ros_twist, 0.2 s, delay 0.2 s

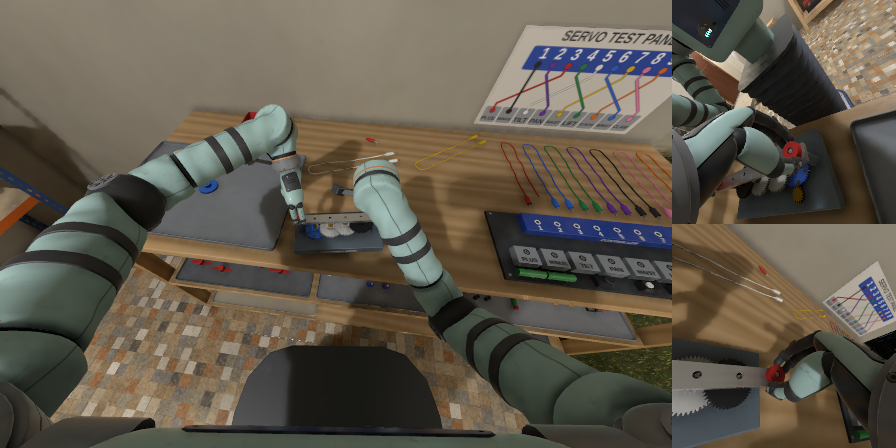R 487 -102 102, 0 2 -100, 83 -56 -1, 22, tips 12 21 104, 20 56 106, 5 55 106. L 474 106 102, 0 0 -100, 91 41 0, 22, tips 13 -21 104, 20 -56 105, 6 -56 106. Base. Head 1 48. Camera 139 2 553, 57 1 -82, 1 -100 0

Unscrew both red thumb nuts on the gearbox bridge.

right_twist: {linear: {x: -0.002, y: -0.001, z: -0.001}, angular: {x: 0.00, y: 0.00, z: 0.00}}
right_gripper: {position: 0.004}
right_thumb: {thumb_x: 0.005, thumb_y: 0.072, thumb_z: -0.020}
right_index: {index_x: -0.008, index_y: -0.028, index_z: -0.010}
right_middle: {middle_x: 0.000, middle_y: -0.029, middle_z: -0.015}
left_twist: {linear: {x: -0.001, y: -0.001, z: -0.004}, angular: {x: 0.00, y: 0.00, z: 0.00}}
left_gripper: {position: 0.011}
left_thumb: {thumb_x: 0.003, thumb_y: -0.061, thumb_z: -0.012}
left_index: {index_x: -0.001, index_y: 0.009, index_z: -0.006}
left_middle: {middle_x: -0.002, middle_y: 0.028, middle_z: -0.011}
cmd_vel: {linear: {x: 0.000, y: 0.000}, angular: {z: 0.00}}
head: {pan: 0.00, tilt: 0.00}
